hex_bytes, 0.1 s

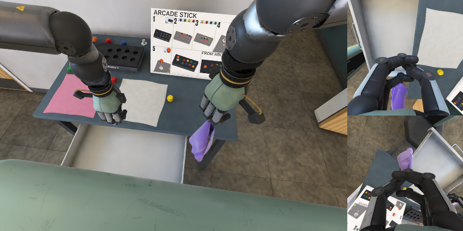R 116 386 224, -1 100 0, -85 -1 -53, 0, tips 0 -8 144, 23 -14 125, 0 9 146, -23 -14 125. L -194 503 287, 0 100 -1, 15 1 99, 0, tips 0 0 143, 23 14 124, 0 -12 147, -23 14 124. Base. Head 8 60. Camera 1475, 0 87 50, 100 0 0

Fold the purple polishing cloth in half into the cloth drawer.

8287CC8018007FE863FFF800800800800800800800800800800800800800800800800800800FFA800800800800800800800800800800800800800800800800800
